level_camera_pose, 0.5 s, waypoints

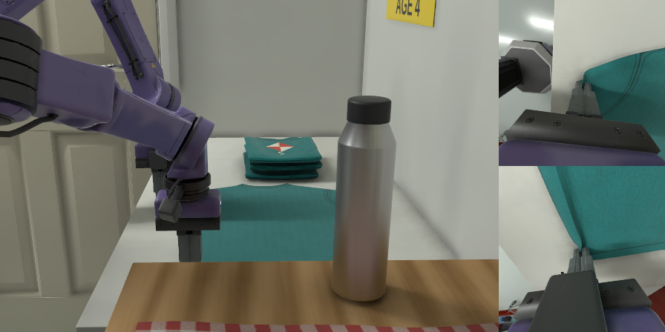R -92 410 784, 1 100 0, 100 -1 1, 4. L -183 410 1095, 0 100 1, 100 0 2, 4. Base. Camera 425, 0 30 95, 100 0 0
R477603446501600500600499501004 L454602524500600501600500502004 B500500500

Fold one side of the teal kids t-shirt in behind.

R476602446500600500600500501000 L454601524500600501600500502000
